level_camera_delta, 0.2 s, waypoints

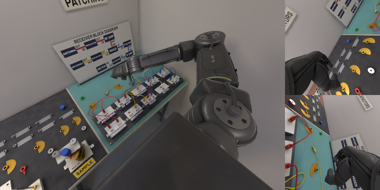R -141 454 465, -7 91 40, -99 -12 10, 12, tips 14 22 91, 14 57 91, 5 37 62, -8 34 55, -18 33 50. L -512 390 62, -15 99 -7, 45 1 -89, 12, tips 14 -22 90, 14 -57 92, 5 -36 62, -8 -34 55, -18 -33 49. Base. Head -42 53. Camera 1444, 0 80 60, 100 0 0

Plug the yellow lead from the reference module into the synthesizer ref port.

R430530500480509510501t500499500i500500500m500499501r500500500l501500499 L500500500500500500501t500500500i499499500m500500500r500500500l501500500 B500500501
